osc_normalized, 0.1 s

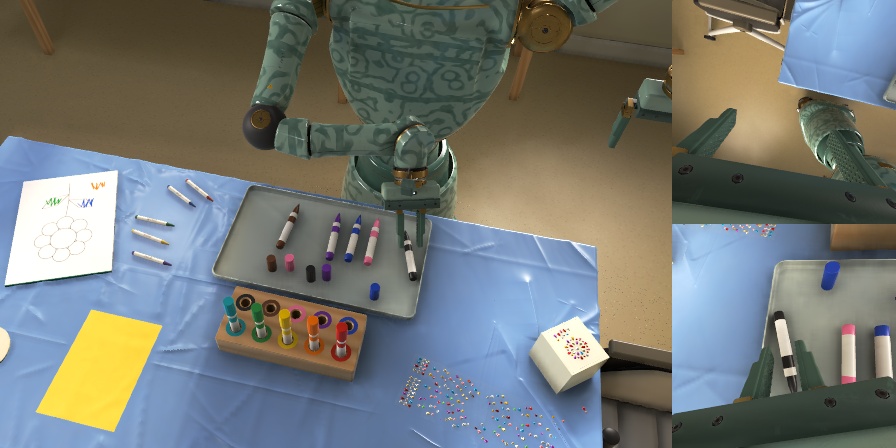R 476 66 49, 57 18 -80, 29 -96 0, 27. L 362 440 304, 0 0 -100, 0 -100 0, 110. Base. Camera 1195 73 1046, -58 -13 -80, -23 97 1

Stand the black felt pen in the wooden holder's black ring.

[0.000, 0.000, 0.000, 0.000, 0.000, 0.000, 0.51, 0.000, 0.000, 0.000, 0.000, 0.000, 0.000, -1.00, 0.000, 0.000, 0.000]
